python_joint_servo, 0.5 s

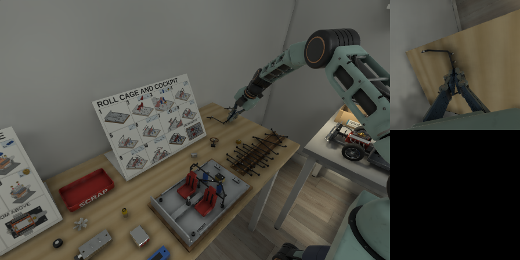R joints 32 62 -3 67 31 33 33, 676 -343 28, 43 0 -90, -90 -1 -43, 3. Torso joints 343. Base. Camera 170 442 596, 57 -58 -59, -69 -72 4
arm.servo_j([0.551, 1.087, -0.053, 1.167, 0.540, 0.572, 0.581])
arm.gripper.move(0.003)
torso.move(0.343)
base.move(0.000, 0.000, 0.000)

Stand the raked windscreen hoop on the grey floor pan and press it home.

arm.servo_j([0.501, 1.031, -0.142, 0.921, 0.401, 0.994, 0.636])
arm.gripper.move(0.000)
